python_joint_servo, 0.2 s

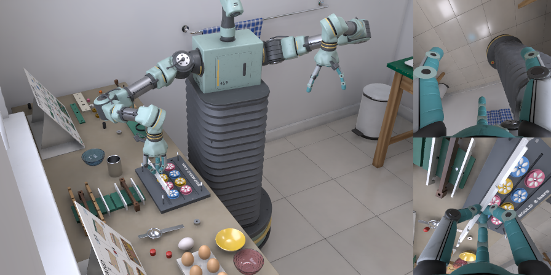R joints 48 71 -41 115 -148 131 70, 400 -422 114, 1 -4 -100, -17 99 -4, 0, tips 0 -10 147, 6 5 146, -5 5 146. L joints 124 58 -89 118 -111 138 -58, 359 288 354, 0 0 -100, 34 -94 0, 142, tips 0 82 147, 71 -41 147, -71 -41 147. Torso joints 326. Base. Camera 1765 -642 1200, -79 25 -56, 30 95 -1
right.servo_j([0.843, 1.231, -0.721, 2.002, -2.583, 2.280, 1.223])
right.gripper.move(0.000)
right.move_thumb(0.000, -0.010, 0.147)
right.move_index(0.006, 0.005, 0.146)
right.move_middle(-0.005, 0.005, 0.146)
left.servo_j([2.171, 1.019, -1.553, 2.054, -1.939, 2.400, -1.011])
left.gripper.move(0.142)
left.move_thumb(0.000, 0.082, 0.147)
left.move_index(0.071, -0.041, 0.147)
left.move_middle(-0.071, -0.041, 0.147)
torso.move(0.326)
base.move(0.000, 0.000, 0.000)

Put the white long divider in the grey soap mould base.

right.servo_j([0.828, 1.188, -0.763, 2.182, -2.598, 2.294, 1.428])
right.gripper.move(0.015)
right.move_thumb(-0.001, 0.011, 0.134)
right.move_index(-0.015, -0.010, 0.129)
right.move_middle(0.014, -0.010, 0.130)
left.servo_j([2.169, 1.019, -1.552, 2.054, -1.939, 2.398, -1.010])
